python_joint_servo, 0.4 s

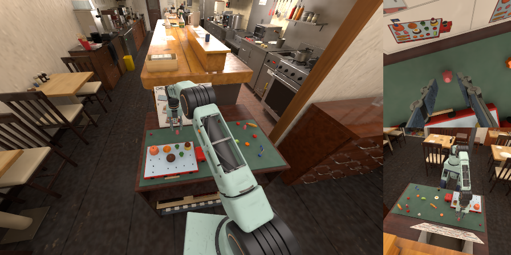R joints -27 61 0 57 0 62 14, 615 299 73, 0 0 -100, 23 -97 0, 43. Torso joints 368. Base. Camera 0 142 706, 70 6 -71, 8 -100 0
arm.servo_j([-0.473, 1.067, 0.001, 0.990, -0.005, 1.087, 0.243])
arm.gripper.move(0.043)
torso.move(0.368)
base.move(0.000, 0.000, 0.000)

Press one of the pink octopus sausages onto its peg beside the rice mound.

arm.servo_j([-0.472, 1.112, 0.001, 0.990, -0.005, 1.041, 0.243])
